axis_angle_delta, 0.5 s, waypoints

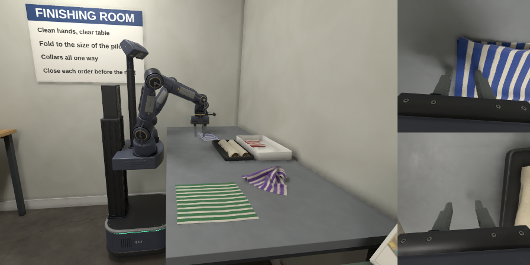R 408 -217 86, 0 0 -100, 100 0 0, 41. L 510 185 13, 0 -4 -100, 5 -100 4, 40. Base. Camera 206 -1507 401, 15 96 -22, 99 -15 1

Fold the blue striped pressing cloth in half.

right position: 0.0 0.0 0.0
left position: -0.1 -0.6 -0.2; rotation: -0.88 0.31 -0.37 0.9; gripper: 2.4
base: 0.0 0.0 0.0
